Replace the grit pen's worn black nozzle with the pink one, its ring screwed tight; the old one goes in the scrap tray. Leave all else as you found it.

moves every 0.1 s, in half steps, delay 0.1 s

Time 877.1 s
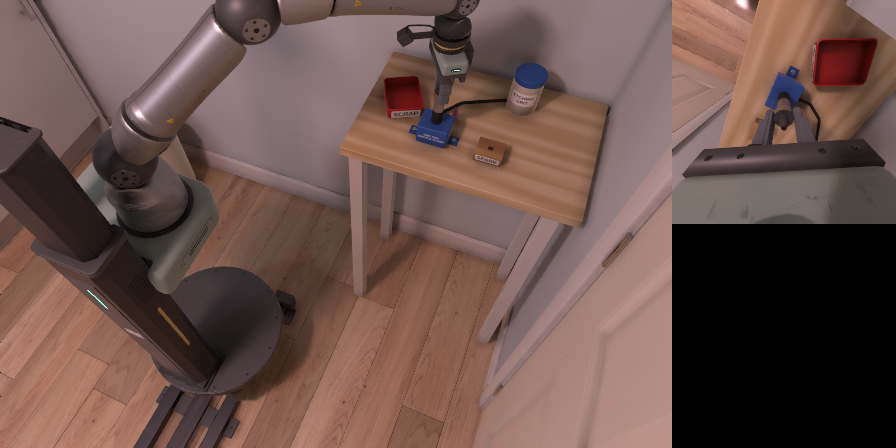C557 R547692450500600500479500598027e462617421

R497496499500392500500
R497496499500392500500
R499496498500390500500e508504473
R499496498500390500500
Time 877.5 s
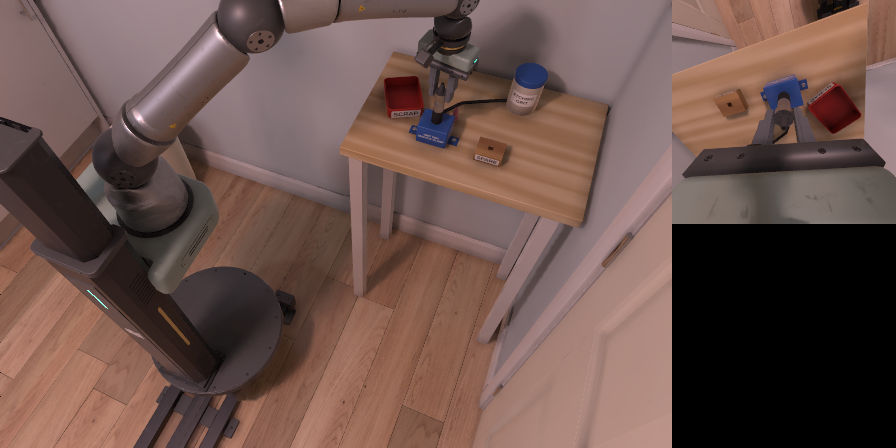C557 R547692450500600500413500550027e464617417

R499496498500392500500
R499496498500392500500
R499494498500392500500
R499494498499392498500
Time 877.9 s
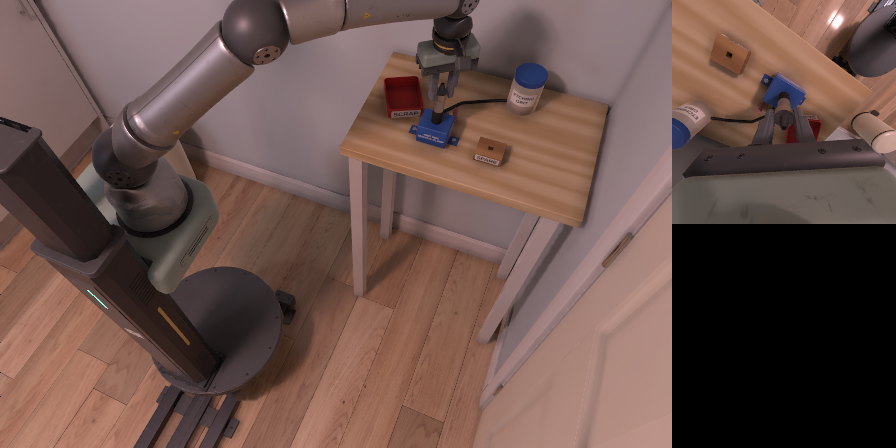C557 R547692450500600500405500469027e466619412

R501494497500390500500
R501494497500390500500e511514476
R501494497499392498500
R502494499500392500500
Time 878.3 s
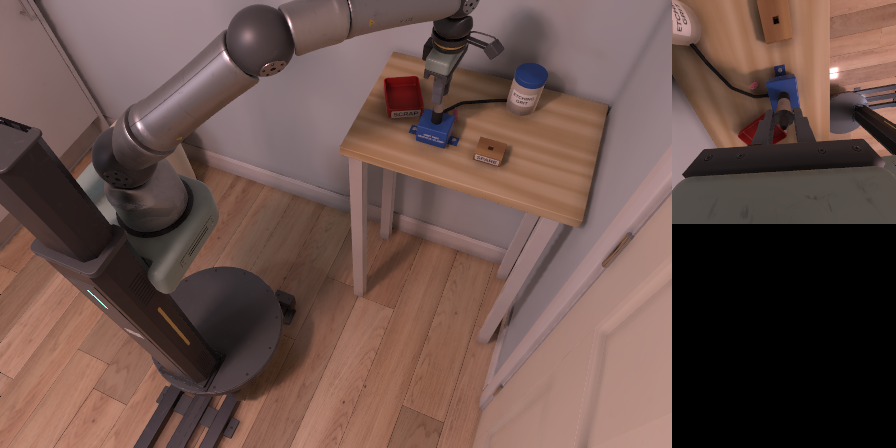C557 R546692450500600500460500408027e468621407

R502494499500400500500
R502494499499416498500
R502494499500444500500
R502494499500476500500
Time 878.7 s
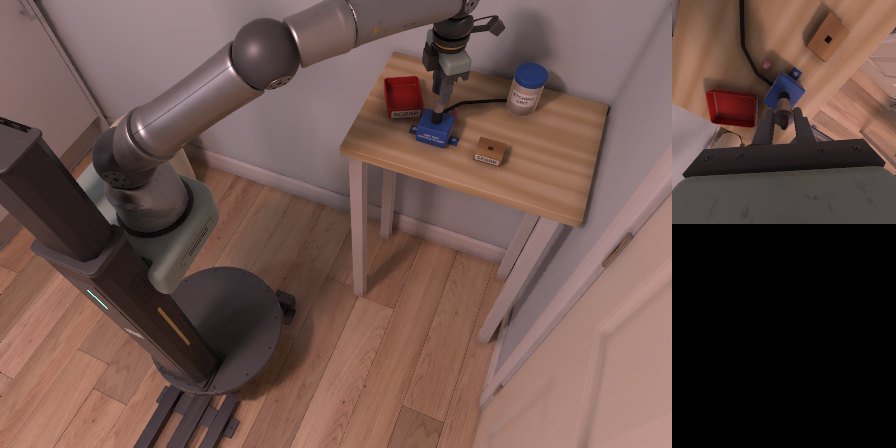C557 R546692450500600500533500406027e469623404

hold
hold
R500494500501500497511
hold
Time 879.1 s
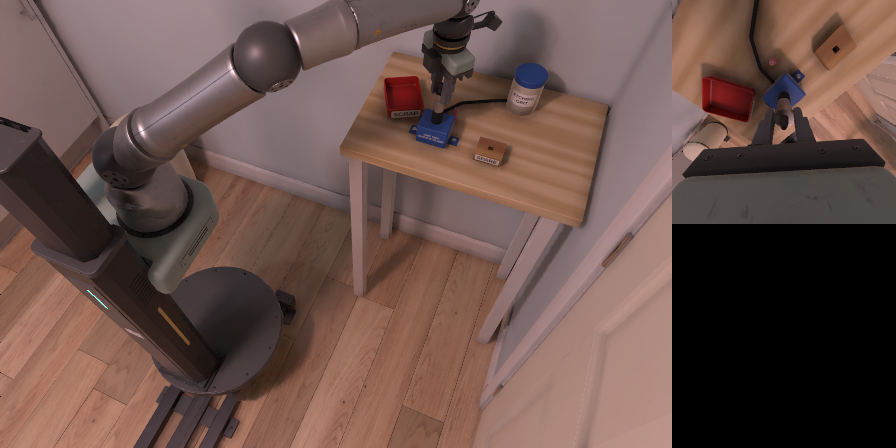C557 R546691450499600500543500410027e470624403

R500496500
hold
R500502500498506501500
R498500501500530500500
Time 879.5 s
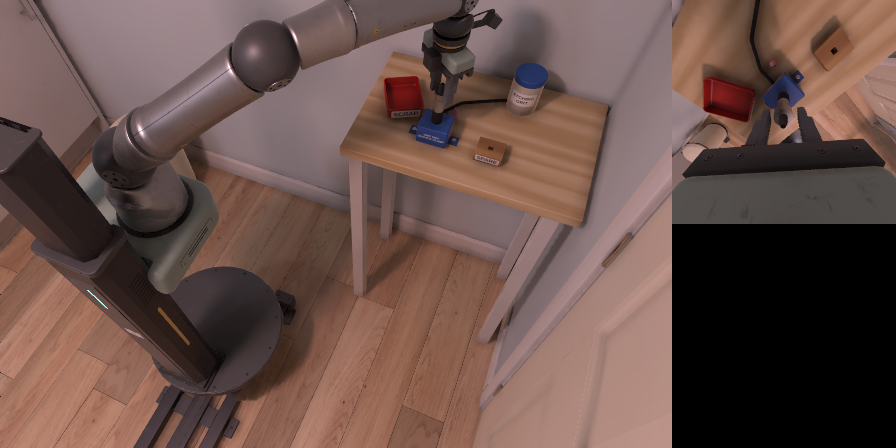C557 R547691449501600500543500410038e469623403

R499502503500560500500
R500500500500584500500
R500500500500600500500e495494513
R500500500500608500500
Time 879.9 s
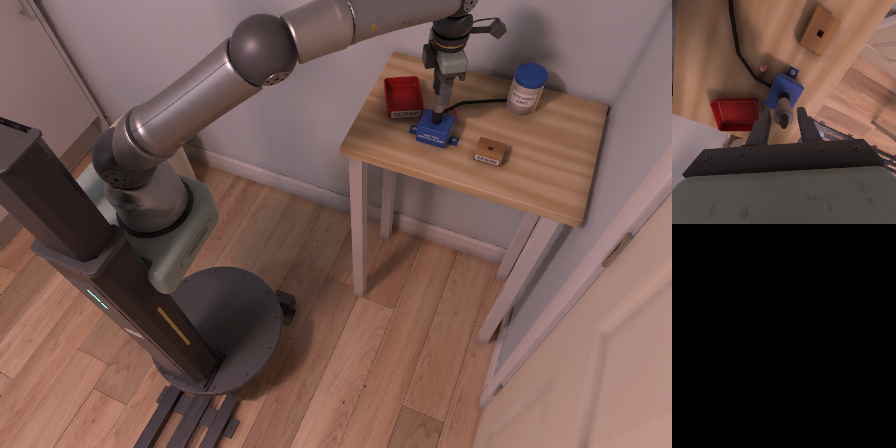C557 R547691450500600500503500400038e468622406

R502502499500610500500
R500500500502608499500
R499498498502608499500
R500500500500608500500
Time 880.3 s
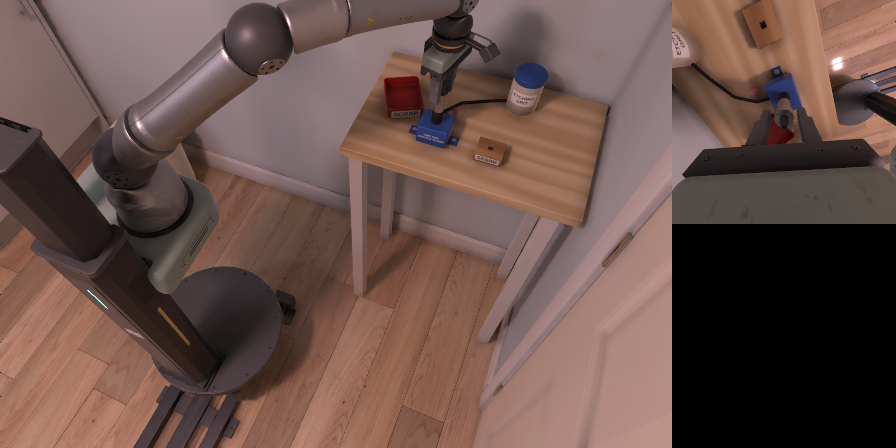C557 R547691450500600500428500431038e466620409

R501500502500608500500
R500500500500608500500
R499500498500610500500
R500500500500608500500e496496515
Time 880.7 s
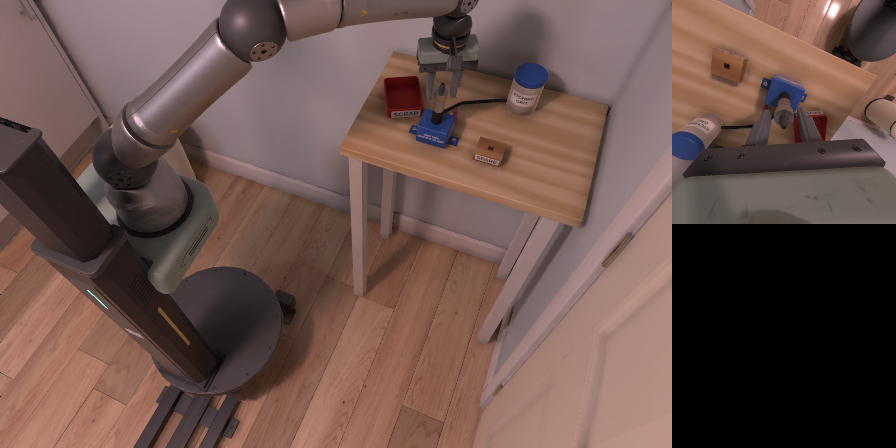C557 R547691450500600500400500507038e464618414

R500500500500608500500
R500502500500610500500
R501500502500608500500
R500500500502608499500
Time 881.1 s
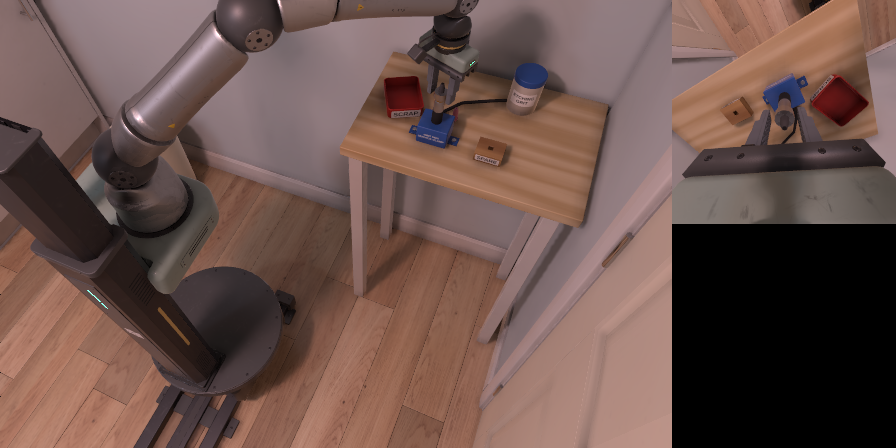C557 R547691450500600499439501579038e463617418

R500500500502608499500
R498500501501608502500
R500502500501608502500
R500502500500610500500
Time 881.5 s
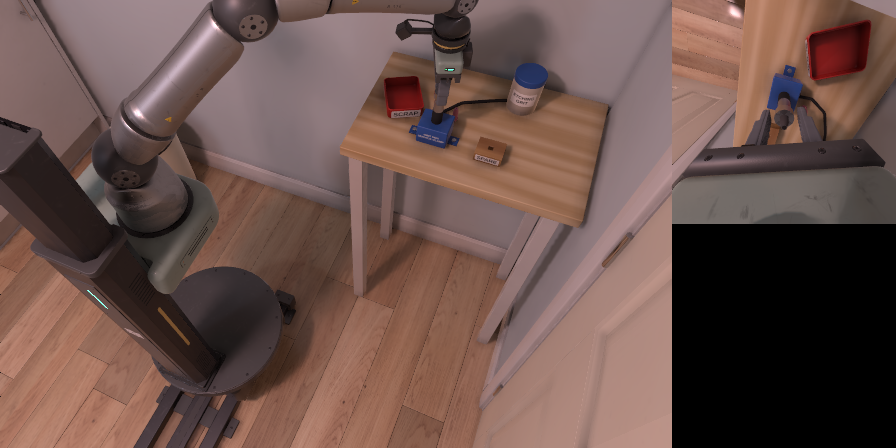C557 R547691450500600500517500599038e461616423

R500500500500610500500
R500500500500608500500e496498515
R500500500500608500500
R500500500500608500500
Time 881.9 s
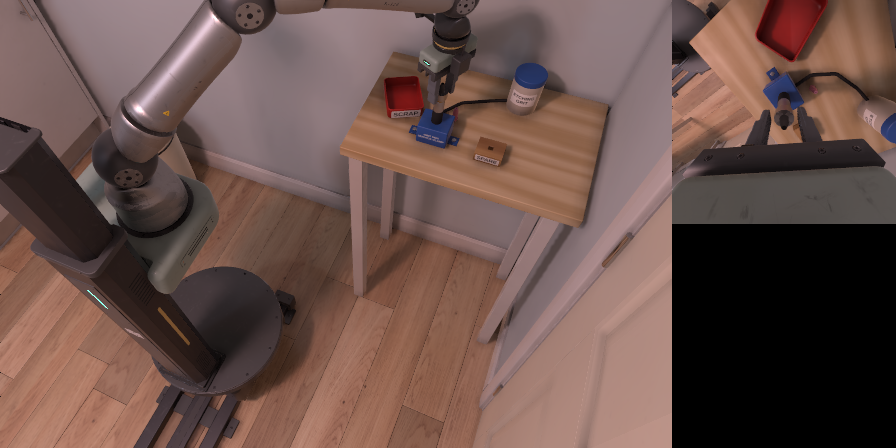C557 R547691450500600500585500553038e460616428

R500502500500608500500
R500502500500610500500
R500500500500610500500
R500500500500608500500
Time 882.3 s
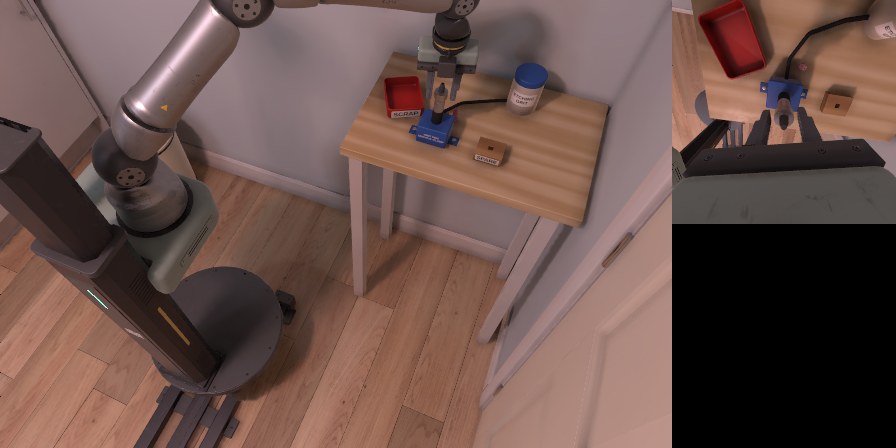C557 R547692450500600500596500472038e459617433

R500500500500606500500
R500500500500592500500
R500500500499572498500
R500500500500540500500
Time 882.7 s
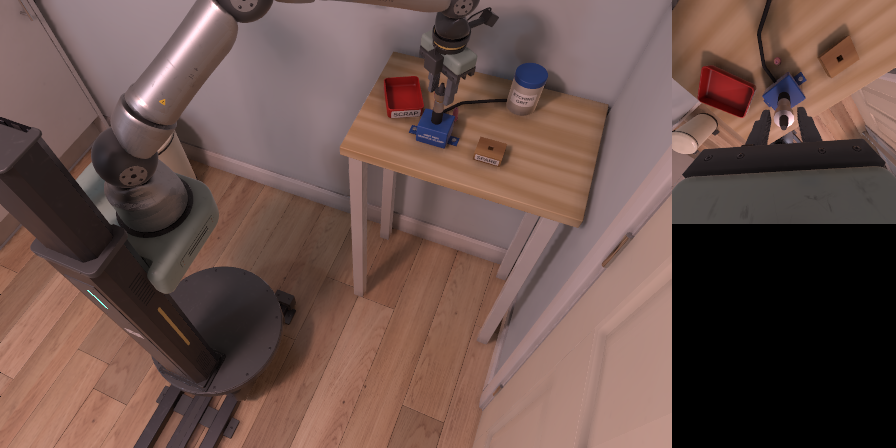C557 R547691450500600500549500413038e458618438

R500500500500512500500
hold
hold
R500500500500500500462
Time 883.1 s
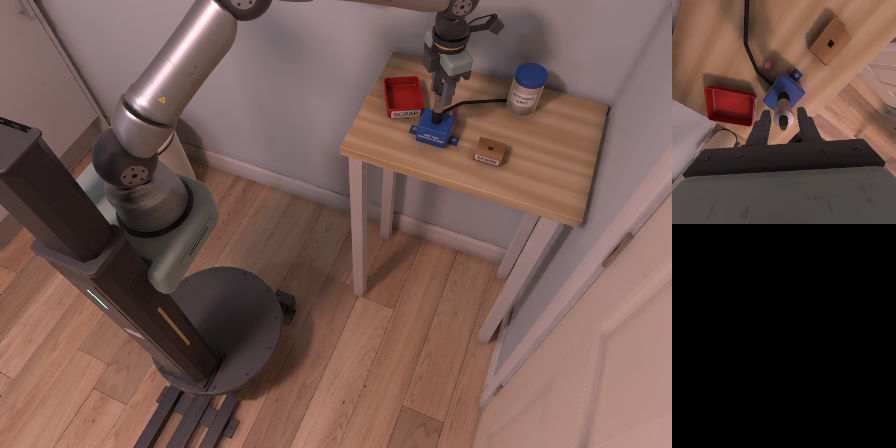C557 R547691450500600500532500405038e458618439

hold
R500500500
hold
R500500500500494500500
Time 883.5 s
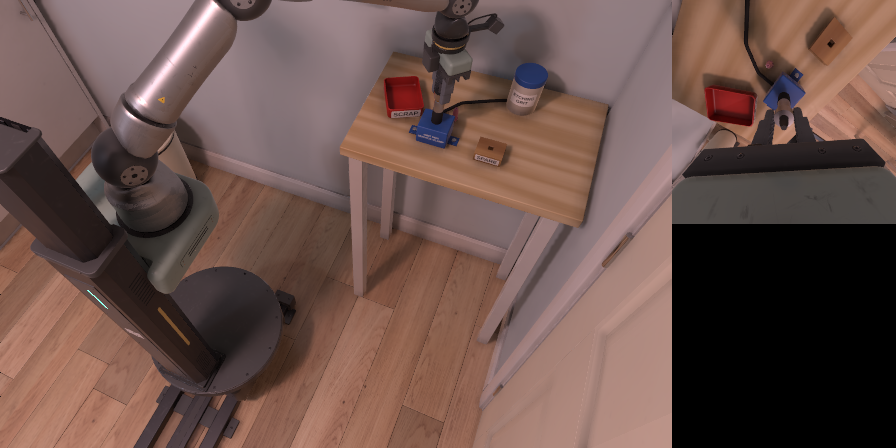C557 R547691450500600500532500405027e458618439

R500500500500470500500
R500500500500442500500
R500500500500416500500e505494476
R500500500500398500500
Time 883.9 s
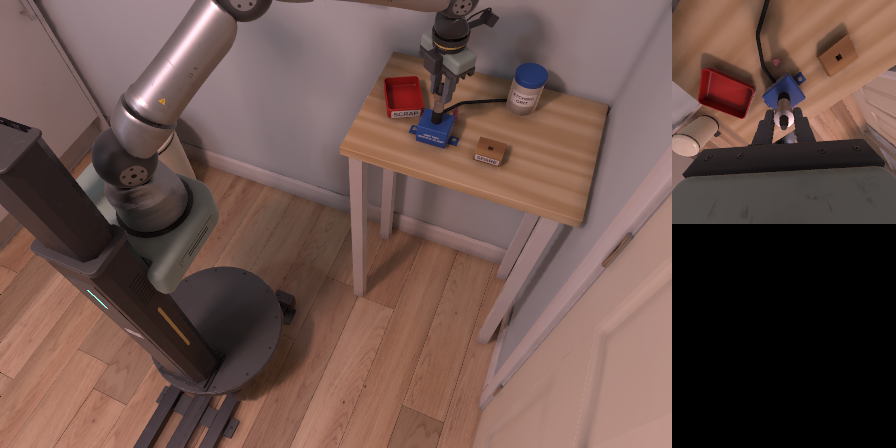C557 R547691450500600500560500420027e458618438

R500500500500392500500
R500500500500392500500
R500498500500392500500
R498498501500392500500
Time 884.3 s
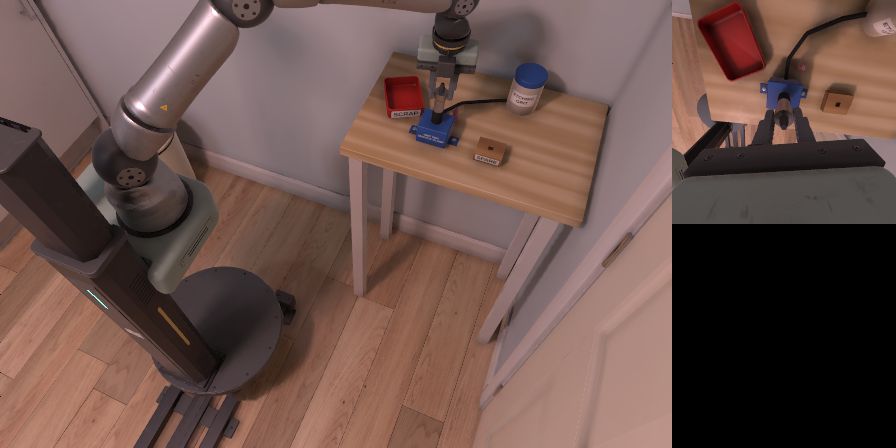C557 R547691450500600500599500490027e459617432

R498498501500390500500
R498498501500390500500
R498498501500392500500
R498498501500392500500e506498473
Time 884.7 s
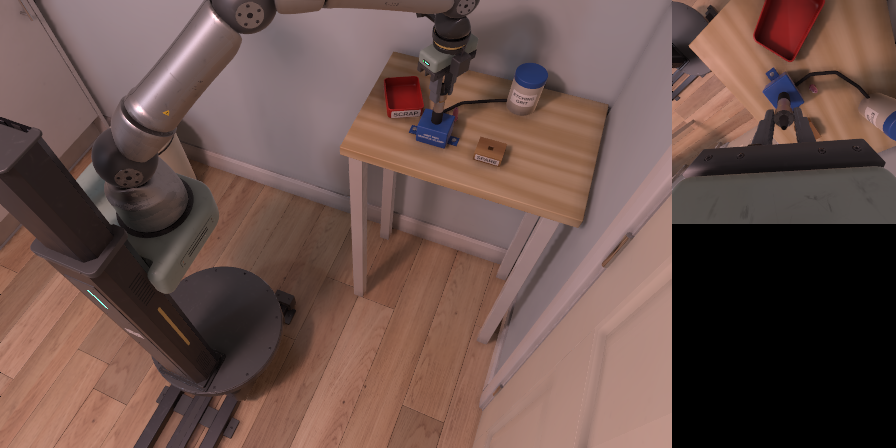C557 R547691450500600500581500559027e460616428

R498498501500390500500
R498498501500392500500
R498498501500392500500
R498498501500390500500
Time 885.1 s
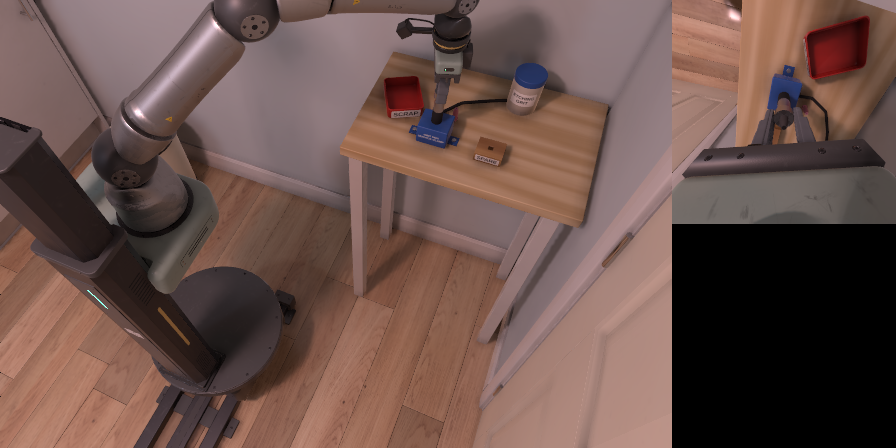C557 R547691450500600500500500600027e462616423

R498498501500392500500
R498498501500392500500
R498496501500390500500
R498496501500390500500e508506473
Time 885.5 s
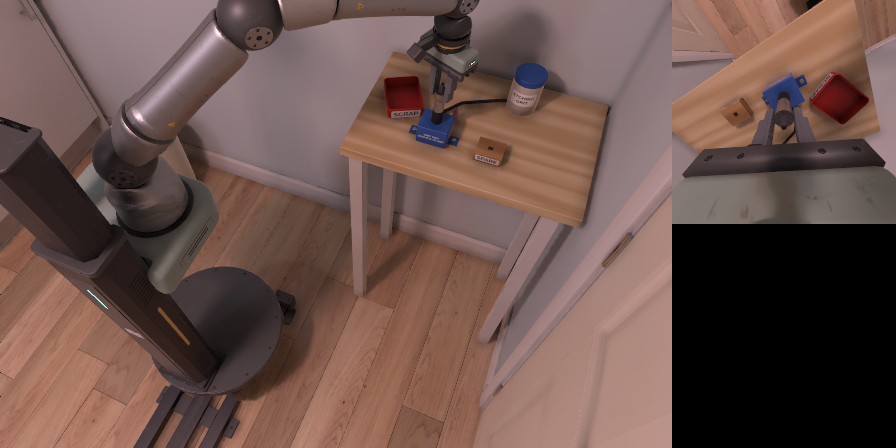C557 R547691450500600500426500567027e463617419

R498496501500392500500
R500496500500392500500
R500496500500392500500
R500496500500392500500
